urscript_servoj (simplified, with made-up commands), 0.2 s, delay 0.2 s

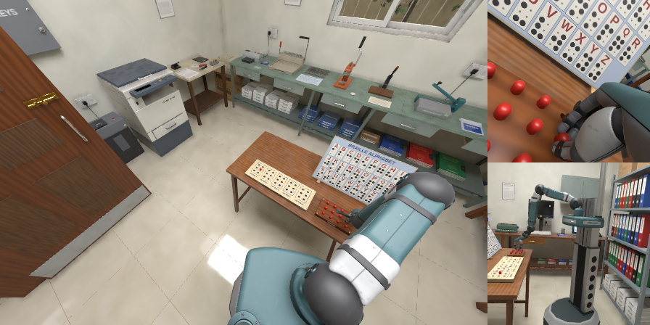R joints 40 67 107 -31 0, 467 -316 42, 0 0 -100, 77 -64 0, 11, tips 15 33 124, 21 59 126, 4 60 125. Torso joints 795. Base. Camera 15 189 962, 62 14 -78, 22 -98 0
servoj([0.6910, 1.1643, 1.8713, -0.5405, 0.0033])
rq_move(225)
set_thumb([0.015, 0.033, 0.124])
set_index([0.021, 0.059, 0.126])
set_middle([0.004, 0.060, 0.125])
set_torso([0.795])
set_base([0.000, 0.000, 0.0000])

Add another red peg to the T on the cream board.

servoj([0.6915, 1.1640, 1.8726, -0.5413, 0.0029])
rq_move(255)
set_thumb([0.016, 0.042, 0.122])
set_index([0.020, 0.050, 0.123])
set_middle([0.004, 0.056, 0.124])
set_base([0.000, 0.000, -0.0005])
